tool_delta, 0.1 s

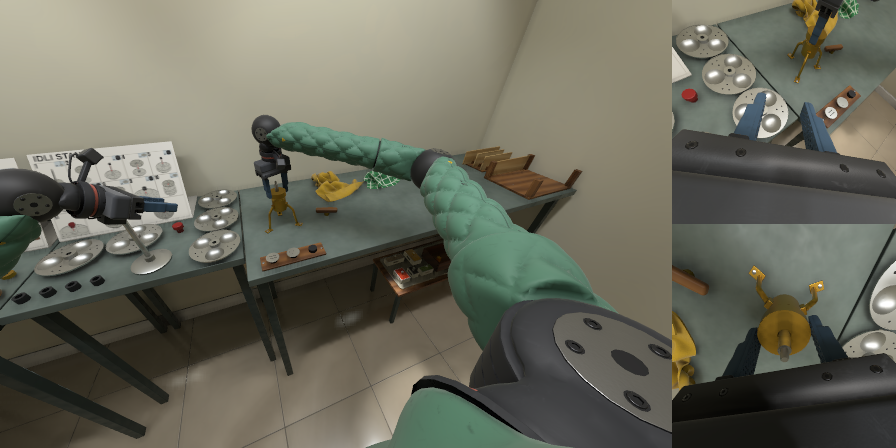R -209 396 712, 0 100 0, -70 0 -71, 59. L -421 299 468, 38 54 75, 89 0 -45, 43. Camera 538, 0 61 80, 100 -1 0

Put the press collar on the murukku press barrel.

R500501505500500500491 L500500500
